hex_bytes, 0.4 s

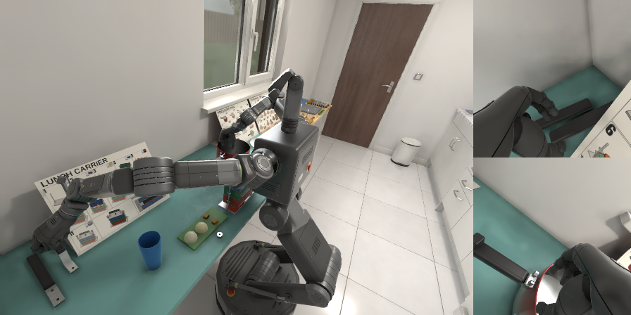R -3 570 1078, 0 100 0, -84 0 55, 32, tips 15 14 124, 15 79 126, 6 43 74, -10 41 66, -22 39 59. L -550 657 471, -22 96 14, 55 1 83, 40, tips 14 -20 125, 24 -74 125, 7 -74 125, -10 -41 66, -22 -39 59. Base. Camera 764, 4 51 86, 100 -9 0

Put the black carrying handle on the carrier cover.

800800800800800800AAC8008008008008008008008008008008008008008008007FC7FF82280280E7F29798067E480B800800800800800800800800800800800800800800800
